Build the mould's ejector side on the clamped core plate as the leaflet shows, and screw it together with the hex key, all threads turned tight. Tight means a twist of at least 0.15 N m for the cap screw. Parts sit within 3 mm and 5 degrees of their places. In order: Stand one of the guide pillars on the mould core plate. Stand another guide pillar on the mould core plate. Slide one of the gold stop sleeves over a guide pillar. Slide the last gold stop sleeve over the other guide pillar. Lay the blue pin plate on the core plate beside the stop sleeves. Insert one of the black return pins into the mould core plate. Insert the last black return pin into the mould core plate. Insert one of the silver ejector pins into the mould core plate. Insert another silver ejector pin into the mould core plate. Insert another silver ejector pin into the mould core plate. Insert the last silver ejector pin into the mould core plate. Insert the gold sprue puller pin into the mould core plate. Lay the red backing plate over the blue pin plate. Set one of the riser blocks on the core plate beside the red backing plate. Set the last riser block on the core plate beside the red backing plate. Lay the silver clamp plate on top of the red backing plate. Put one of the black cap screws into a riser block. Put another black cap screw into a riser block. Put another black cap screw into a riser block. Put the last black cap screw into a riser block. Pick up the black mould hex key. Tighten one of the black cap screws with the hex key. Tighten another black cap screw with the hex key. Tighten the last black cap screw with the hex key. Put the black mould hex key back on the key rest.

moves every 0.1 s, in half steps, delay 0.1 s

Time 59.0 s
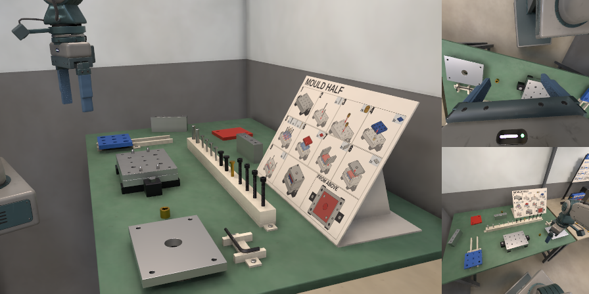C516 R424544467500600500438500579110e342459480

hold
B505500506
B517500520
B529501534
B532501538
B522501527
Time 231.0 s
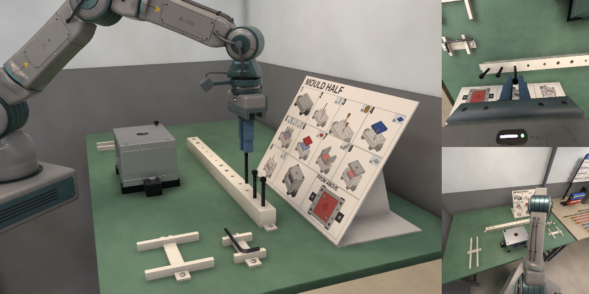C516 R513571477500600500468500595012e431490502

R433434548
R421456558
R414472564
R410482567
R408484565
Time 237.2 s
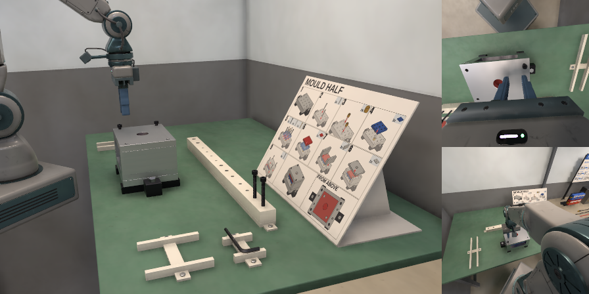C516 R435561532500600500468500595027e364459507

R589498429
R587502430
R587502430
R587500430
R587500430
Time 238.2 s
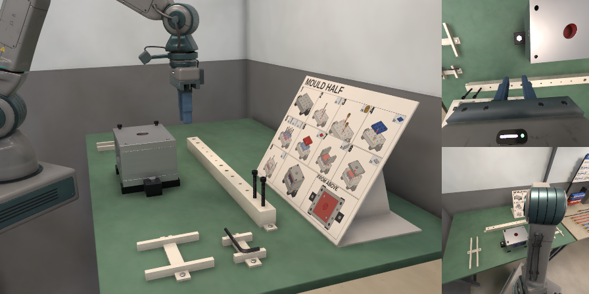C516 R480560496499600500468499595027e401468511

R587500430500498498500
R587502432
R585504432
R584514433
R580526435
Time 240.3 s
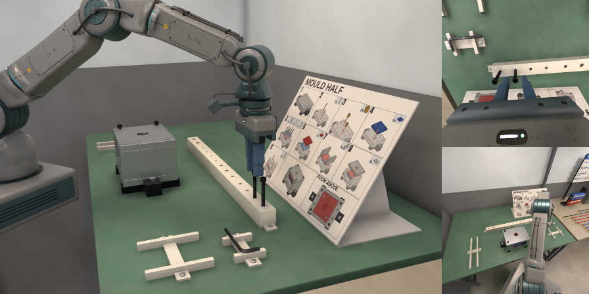C516 R517582465500600500467500595027e438499496

hold
R500500500500500500473
hold
R500500500
hold
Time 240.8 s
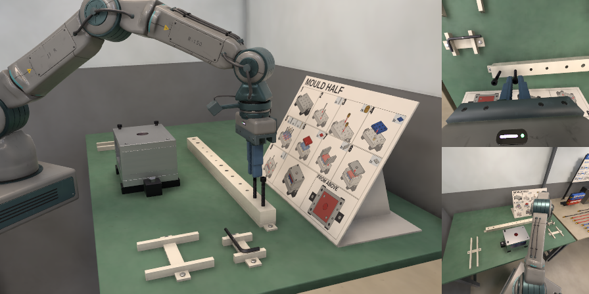C516 R517583465500600500467500595012e439500496

R500496500
R500484500
R500468500
R498454500
R497444503
R488432511
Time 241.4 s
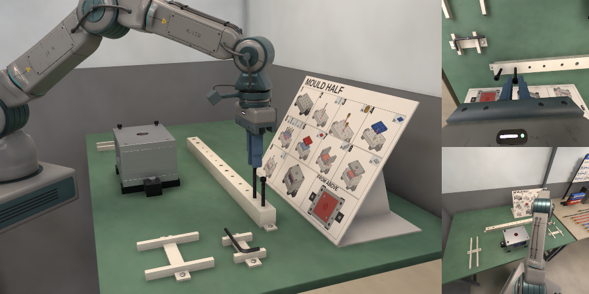C516 R517576465500600500467500595012e437498496

R473424524
R452426541
R436438555
R427454561
R422464566
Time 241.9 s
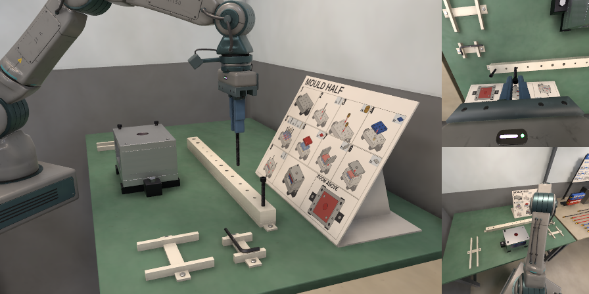C516 R506559475501600500467500594012e426485501

R421470569
R419470569
R421470569
R421470569500502502500
R421470570
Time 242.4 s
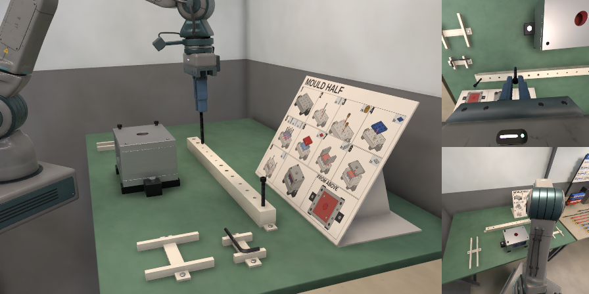C516 R486552492501600500467500595012e405470509

R423472568
R429480561
R439490550
R461506535
R480518519
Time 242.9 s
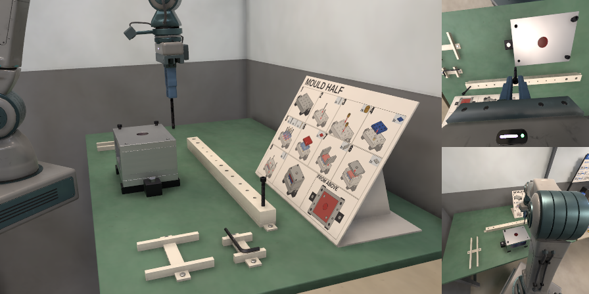C516 R468547508500600500468500595012e386462511

R495516505
hold
R500500500
hold
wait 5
R494512499
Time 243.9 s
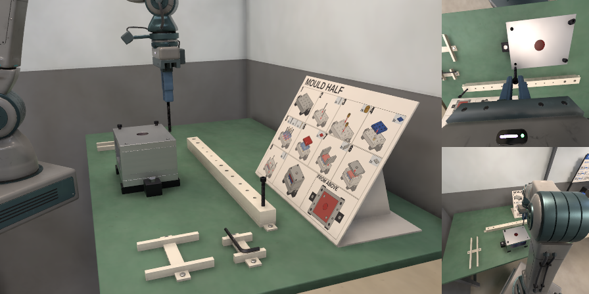C516 R467549509500600500468500595012e384462511

R489524498
R491526498
R496520499
R498516498
R498514498
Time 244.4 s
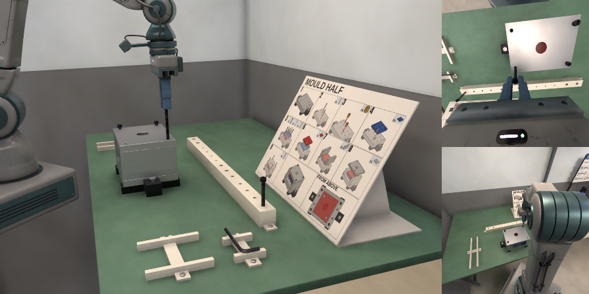C516 R465555509500600500468500595012e384462511

R500516498
R502518500
R500518500
R500514500
R500508500
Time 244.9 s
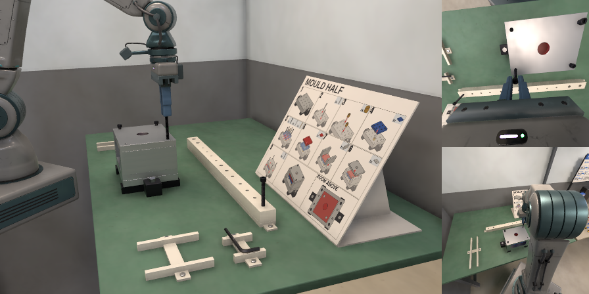C516 R465559508500600500468500595012e386462511

hold
hold
hold
R500514500
R500528500
R500544500
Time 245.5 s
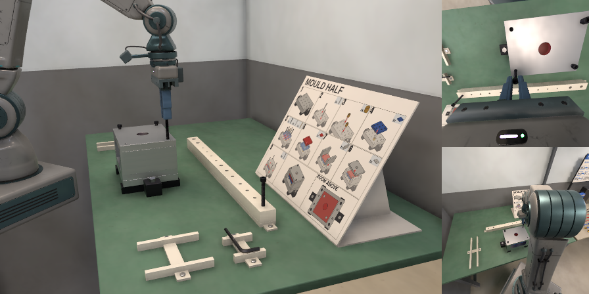C516 R465561508500600500468500595012e387463511

R500548500
R500546498
R500536498
R498524500
R500516500
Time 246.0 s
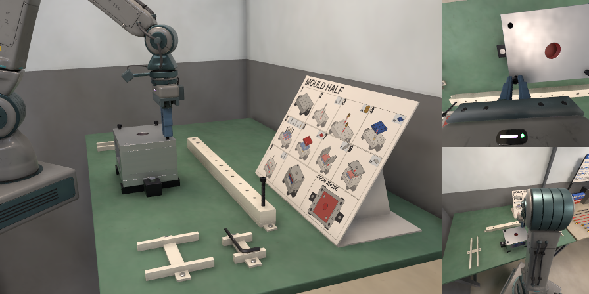C516 R465572508500600500468500595012e392464513

R500508500
R500504498500500500515
hold
hold
hold
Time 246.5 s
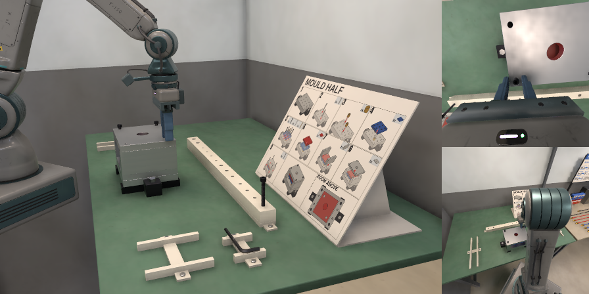C516 R465574508500600500468500595027e394465513

R500496500
R502480500
R505460497
R517438484
R532428470
R552440450
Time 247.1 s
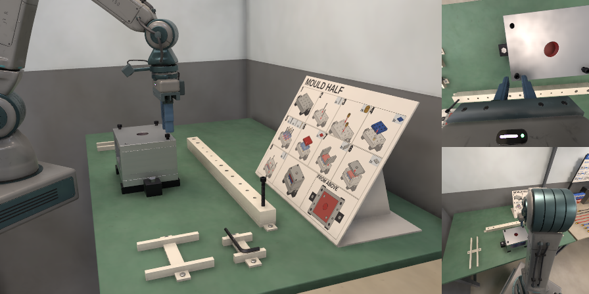C516 R466566507500600500468500595027e391464512

R567462434
R580484425
R583496422
R581500421
R581500421
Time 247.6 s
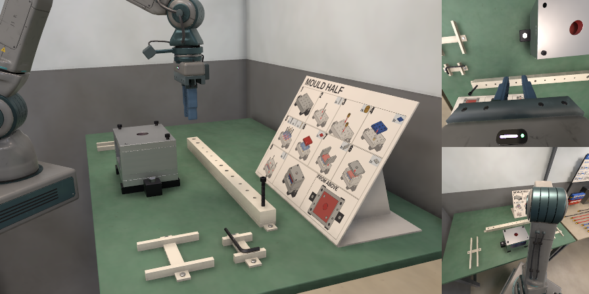C516 R483557491499600500468500595027e403469509

R581502421
R581502423
R581502423500498498500
R581504423
R578520426
